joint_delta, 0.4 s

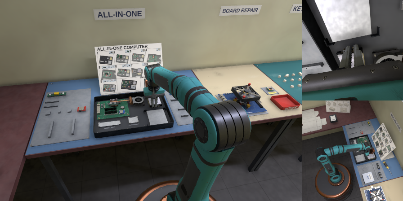R joints -14 -7 119 -3 69 7, 547 109 29, 0 -5 -100, -14 99 -5, 8. Camera -293 213 786, 75 -8 -65, -7 -100 3

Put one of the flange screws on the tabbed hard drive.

R500502503500495501498
